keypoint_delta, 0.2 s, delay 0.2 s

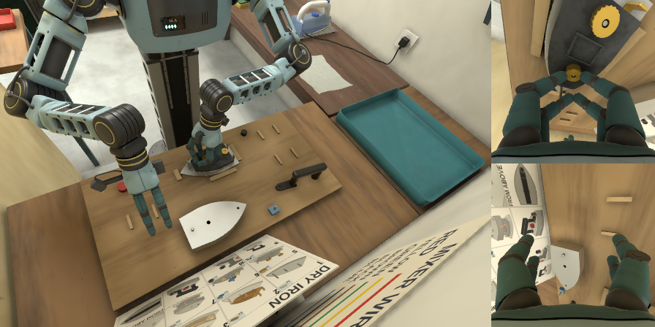R -151 573 224, 19 90 -39, -46 43 78, 112, tips 19 -64 131, 19 64 131, -19 64 131, -19 -64 131. L -55 637 420, -16 96 -23, 81 -1 -59, 17, tips 18 17 130, 19 -16 131, -19 -6 127, -19 8 128. Base. Camera 1507, 11 83 54, 99 -13 0

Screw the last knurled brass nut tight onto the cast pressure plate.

R500500500497502503501498496t500500500i500500500m500500500r500500500 L508500482438499567505499567t500493498i500513495m500503499r500497499 B500500500
